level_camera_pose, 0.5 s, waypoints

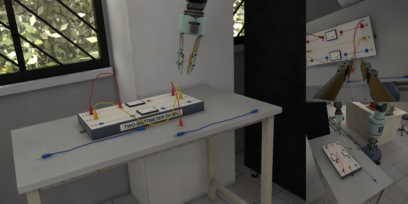R 125 292 1408, -22 98 -2, 97 22 12, 30. Camera 521, -3 30 95, 100 9 0
R531573602478598498597522512030

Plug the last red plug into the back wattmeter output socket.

R530581583484598486589509456030
